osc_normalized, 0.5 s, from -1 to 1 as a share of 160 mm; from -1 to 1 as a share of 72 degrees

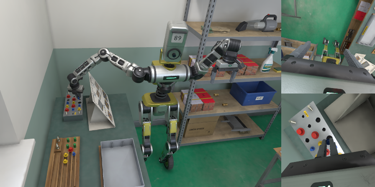R -123 -661 121, -29 10 -95, 33 94 0, 11. L 437 160 545, 0 0 -100, 0 -100 0, 110. Base. Camera 1326 -538 1109, -80 21 -56, 21 97 7

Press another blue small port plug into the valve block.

[-0.269, 0.013, -0.161, 0.002, -0.004, -0.135, 0.99, 0.000, 0.000, 0.000, 0.000, 0.000, 0.000, -1.00, 0.000, 0.000, 0.000]
